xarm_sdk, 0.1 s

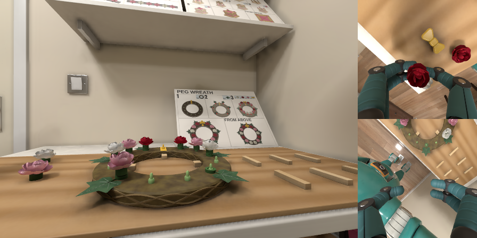R 300 -143 1169, -1 1 -100, 70 -71 -1, 49, tips 0 -33 130, 12 32 131, -12 32 131. L 448 397 916, 0 0 -100, -67 -74 0, 7, tips 0 16 129, 12 -8 130, -12 -9 130. Base. Head -9 0. Camera 184 -14 981, 99 -16 0, -16 -99 0
right.set_servo_cartesian([299.7, -142.9, 1168.7, -179.4, 0.2, 44.8])
right.set_gripper_position(327)
right.move_thumb(0.0, -33.4, 130.0)
right.move_index(11.5, 32.2, 131.2)
right.move_middle(-11.5, 32.2, 131.4)
left.set_servo_cartesian([448.0, 397.1, 915.6, -179.9, 0.0, -41.9])
left.set_gripper_position(51)
left.move_thumb(0.0, 16.0, 128.9)
left.move_index(11.5, -8.1, 129.9)
left.move_middle(-11.5, -9.0, 130.2)
base.move(0.0, 0.0, 0.0)
head.move(-9.4, 0.0)

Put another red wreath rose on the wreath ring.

right.set_servo_cartesian([299.7, -143.1, 1168.6, -179.4, 0.2, 44.8])
right.set_gripper_position(331)
right.move_thumb(0.0, -33.6, 129.8)
right.move_index(11.5, 32.4, 131.2)
right.move_middle(-11.5, 32.9, 131.5)
left.set_servo_cartesian([447.2, 359.4, 942.0, -180.0, 0.2, -34.9])
left.set_gripper_position(0)
left.move_thumb(0.0, 13.6, 127.1)
left.move_index(11.5, -6.1, 129.3)
left.move_middle(-11.5, -6.4, 128.7)
base.move(0.0, 0.1, 0.0)
